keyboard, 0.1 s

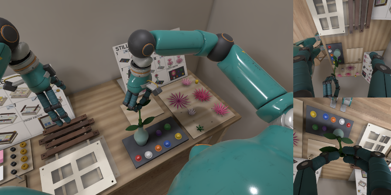R -31 475 384, -7 99 -7, -66 -10 -75, 5, tips 0 -14 130, 12 8 131, -12 9 131. L -265 406 345, 18 98 6, -32 1 95, 126, tips 0 75 145, 12 -74 147, -12 -74 147. Base. Camera 750, -1 75 66, 100 1 0

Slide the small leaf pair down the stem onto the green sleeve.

R> f9 x5
